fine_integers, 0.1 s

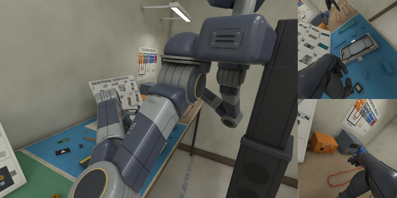R 482 -360 120, 32 -12 -94, 82 -46 33, 96, tips 15 -12 123, 21 106 124, 4 106 125, -13 107 122, -28 104 102. L 320 187 68, -2 1 -100, -44 90 1, 5, tips 18 -33 106, 18 -61 108, 6 -44 74, -10 -40 66, -22 -39 59. Base. Camera -132 572 434, 64 -72 -28, -73 -68 8
48163,-35954,12000,24547,14606,3121,9600,1494,-1205,12306,2111,10565,12424,395,10633,12532,-1255,10669,12163,-2815,10436,10223,32042,18721,6794,7136,-30424,-180,464,1788,-3262,10636,1814,-6088,10812,605,-4363,7405,-974,-3996,6571,-2167,-3906,5918,0,0,0

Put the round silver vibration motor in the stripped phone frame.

48176,-35972,12006,24548,14609,3115,9600,1492,-1200,12307,2113,10562,12425,393,10631,12533,-1256,10666,12164,-2816,10434,10224,30023,18988,7455,4048,-30950,-390,431,1782,-3259,10628,1809,-6047,10805,571,-4388,7397,-981,-4065,6495,-2110,-3873,5872,0,2,-2
